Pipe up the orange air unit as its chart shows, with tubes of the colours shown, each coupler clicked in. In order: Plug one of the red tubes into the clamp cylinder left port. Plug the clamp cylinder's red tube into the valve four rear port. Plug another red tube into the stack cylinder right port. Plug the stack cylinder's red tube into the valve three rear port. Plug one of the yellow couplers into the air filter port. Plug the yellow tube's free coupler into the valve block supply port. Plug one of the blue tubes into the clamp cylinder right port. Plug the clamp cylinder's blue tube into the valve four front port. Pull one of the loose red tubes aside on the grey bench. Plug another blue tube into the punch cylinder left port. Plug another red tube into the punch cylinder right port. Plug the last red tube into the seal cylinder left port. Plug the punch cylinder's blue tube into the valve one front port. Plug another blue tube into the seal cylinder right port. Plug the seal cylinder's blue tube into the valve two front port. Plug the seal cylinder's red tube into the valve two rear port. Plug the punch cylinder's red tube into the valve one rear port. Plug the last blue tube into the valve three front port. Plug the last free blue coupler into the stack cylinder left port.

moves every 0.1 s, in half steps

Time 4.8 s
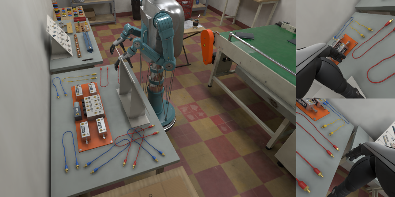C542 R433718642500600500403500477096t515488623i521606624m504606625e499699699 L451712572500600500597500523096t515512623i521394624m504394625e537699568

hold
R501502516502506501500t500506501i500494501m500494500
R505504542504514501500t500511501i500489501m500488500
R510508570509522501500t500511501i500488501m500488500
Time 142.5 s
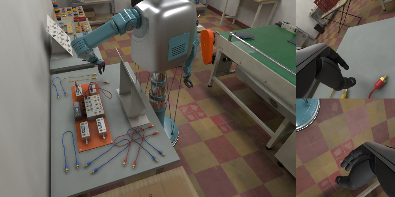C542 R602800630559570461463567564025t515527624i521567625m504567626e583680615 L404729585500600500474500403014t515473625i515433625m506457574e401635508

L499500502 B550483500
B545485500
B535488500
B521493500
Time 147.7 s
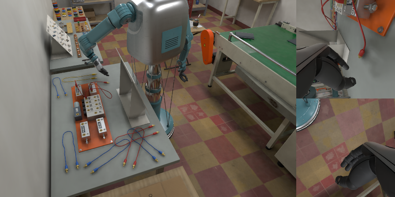C542 R595800651559570460463567564025t515527624i521567625m504567626e576680637 L414736584563577512471509595014t515473625i515433625m506457574e396652554

L483502472501538490500
L481504471499538489500
L482506470498536491500
L485510466498528493500
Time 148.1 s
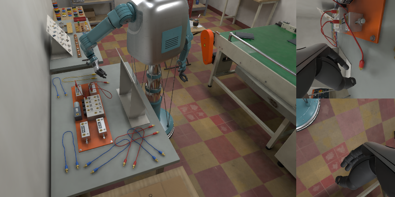C542 R595800651559570460463567564025t515527624i521567625m504567626e576680637 L410736577569572494498510599014t515473625i515433625m506457574e397653559

L487514467499518496500
L492512477501510498500
hold
hold
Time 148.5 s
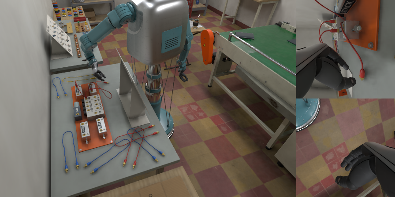C542 R595800651559570460463567564025t515527624i521567625m504567626e576680637 L409738572570570488508510599014t515473625i515433625m506457574e397654559

hold
L504510499501496511500
L509522498500494521500
L515530498499494523500
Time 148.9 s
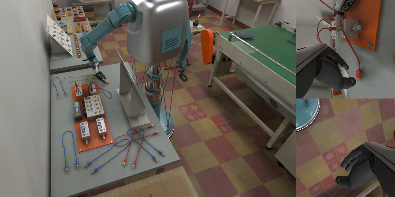C542 R595800651559570460463567564025t515527624i521567625m504567626e576680637 L410742572563577489504510599014t515473625i515433625m506457574e397654557

L517532499501494517500
L513528498502496509500
L504518499
L500510500
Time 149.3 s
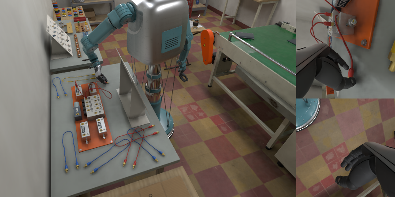C542 R595800651559570460463567564025t515527624i521567625m504567626e576680637 L412747572559580491501510600014t515473625i515433625m506457574e399656557

hold
hold
Lt500497500i500502500
Lt500494500i500504500
Li500504500
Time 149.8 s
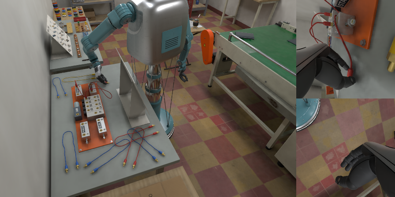C542 R595800651559570460463567564025t515527624i521567625m504567626e576680637 L412747572559580491501510600008t515470625i516435625m506457574e399656557

Lt500495500i500505500
Lt500495500i500505500
Lt500495500i500505500
Lt500495500i500505500
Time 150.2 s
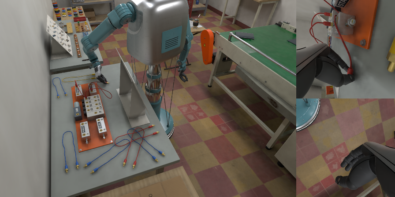C542 R595800651559570460463567564025t515527624i521567625m504567626e576680637 L412747572559580491501510600002t515465625i515439626m506457574e399656557

Lt500497499i500504499
Lt501491497i502509497m500500498
Lt502485494i503514494m500500497
Lt502484494i503514494m500500497
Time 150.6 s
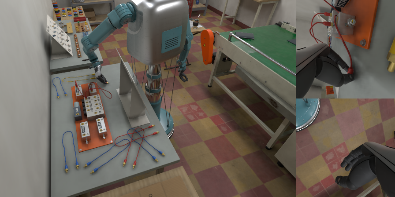C542 R595800651559570460463567564025t515527624i521567625m504567626e576680637 L412747572559580491501510600000t515464624i516441625m506456572e399656557

Lt501484494i502516494m500500497
Lm500500497
L500502500m500500497
Lm500500497
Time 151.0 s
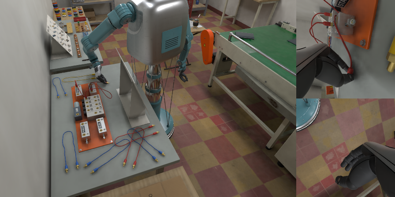C542 R595800651559570460463567564025t515527624i521567625m504567626e576680637 L411747572559580491501510600000t515463624i516441625m506456568e399656557

hold
L500500500t502484495m500500497
L500494500
L500484500m500500497
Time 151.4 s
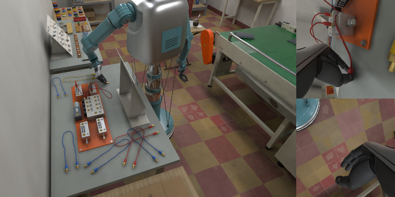C542 R595800651559570460463567564025t515527624i521567625m504567626e576680637 L412746572559580491501510600000t515464624i516441625m507456565e399656557

L500470500
L500458500
L500448500m500499499
L500446500
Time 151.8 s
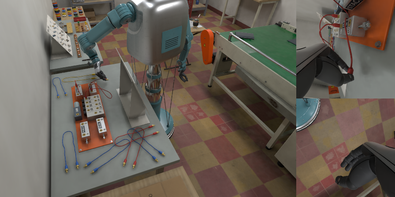C542 R595800651559570460463567564025t515527624i521567625m504567626e576680637 L412737572559580491501510600000t515463624i516441625m507456563e395651553

L500454500500500500500
L500466500
L500482500
hold
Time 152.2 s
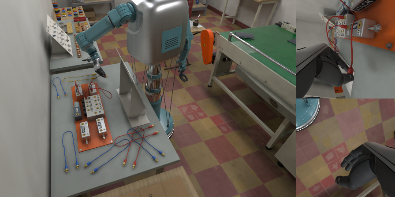C542 R595800651559570460463567564025t515527624i521567625m504567626e576680637 L411731572559581491501510600000t515463624i516441625m507455563e393647549

hold
hold
B495501500
B484505500
B470510500
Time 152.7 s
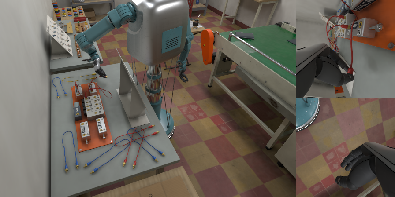C542 R596800649560570460463568564025t515527624i521567625m504567626e577680634 L412731570559580491501510599000t515463624i516441625m507455563e394647547

B462513500
B463512500
B474508500
hold
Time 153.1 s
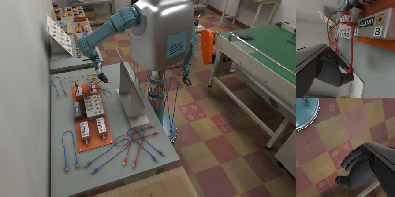C542 R601800633559570461463567564025t515527624i521567625m504567626e582680619 L418731554559580492501509600000t515463624i516441625m507455563e400647532

hold
hold
hold
hold
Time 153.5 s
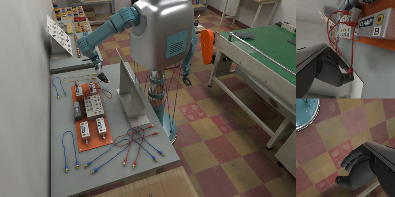C542 R601800634559570460463567564025t515527624i521567625m504567626e582680619 L418731555559580491501510600000t515463624i516441625m507455563e400647532

hold
hold
hold
hold
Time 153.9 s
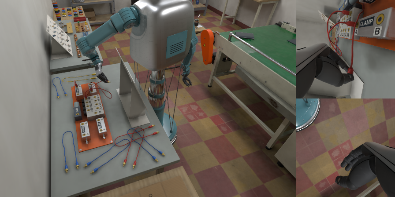C542 R601800634559570460463567564025t515527624i521567625m504567626e582680619 L418731555559580491501510600000t515463624i516441625m507455563e400647532

L499482498499490502500
L495462496500480506500
L485446493499472510500
L478444489499466510500
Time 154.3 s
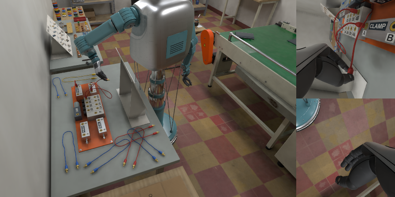C542 R601800634559570460463567564025t515527624i521567625m504567626e582680619 L417725554556583498489510599000t515463624i516441625m507455563e398642526

L476456489499462510500
L480470490497460510500
L484480491497462510500
L484484491497462511500
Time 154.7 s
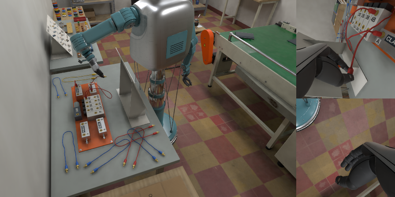C542 R601800634559570460463567564025t515527624i521567625m504567626e582680619 L412718552548587511461509592000t515463624i516441625m507455563e397634518

L483486493495462511500
L481486492493462508500t503484494
L481486492493462508500
L482486490493462508500
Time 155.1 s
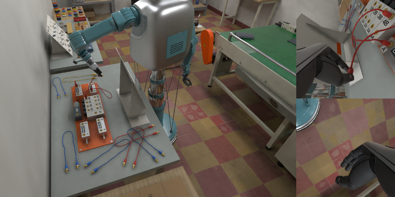C542 R601800634559570460463567564025t515527624i521567625m504567626e582680619 L408715551537591519437509577000t515463624i516441625m507455563e398629513

L480488490493462508500
L480490490491462508500
L480490492491462508500
L480490492491462508500
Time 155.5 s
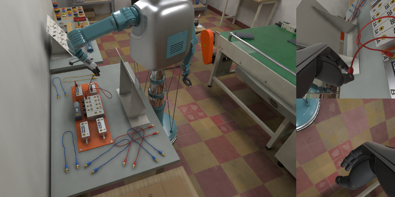C542 R601800634559570460463567564025t515527624i521567625m504567626e582680619 L403713549525594523418509556000t515463624i516441625m507455563e399625508

L478490489490462505500
L478492489490462505500
L478492489490462505500
L478492489488462505500
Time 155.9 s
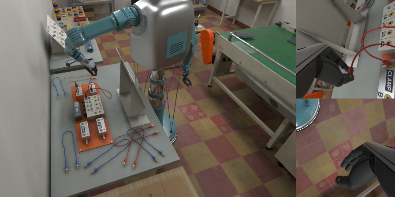C542 R601800634559570460463567564025t515527624i521567625m504567626e582680619 L398711547515597521405508531000t515463624i516441625m507455563e399621505

L478494489489462503500
L478494489489462503500
L478494489489462501500
L479494487489464501500
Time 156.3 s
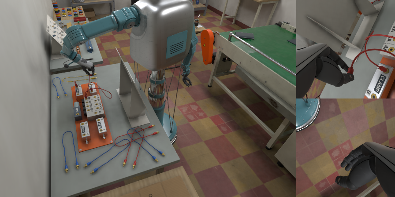C542 R601800634559570460463567564025t515527624i521567625m504567626e582680619 L393710545508598516400508503000t515463624i516441625m507455563e400618503

L479494487489464501500
L481494488488462498500
L481494486488462498500
L479496485488462498500
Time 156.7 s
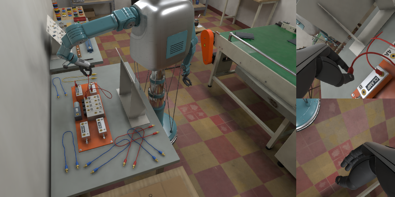C542 R601800634559570460463567564025t515527624i521567625m504567626e582680619 L389708542505599509403507475000t515463624i516441625m507455563e401615501

L481496486489462497500
L481496486490462497500
L484496485491462495500
L484496485489462495500
